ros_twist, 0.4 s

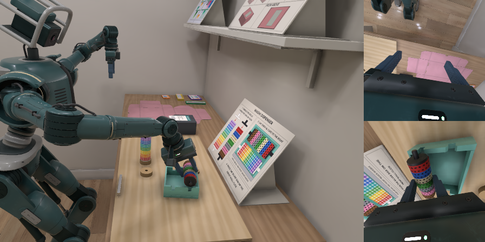R 600 -306 82, 45 16 -88, -89 13 -43, 42. L 288 331 293, 0 0 -100, 0 100 0, 110. Base. Camera 414 -1104 581, 17 92 -36, 99 -16 7

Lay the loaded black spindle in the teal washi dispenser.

right_twist: {linear: {x: 0.002, y: 0.003, z: -0.013}, angular: {x: -0.01, y: 0.00, z: 0.00}}
right_gripper: {position: 0.033}
left_twist: {linear: {x: 0.000, y: 0.000, z: 0.000}, angular: {x: 0.00, y: 0.00, z: 0.00}}
left_gripper: {position: 0.110}
cmd_vel: {linear: {x: 0.000, y: 0.000}, angular: {z: 0.000}}
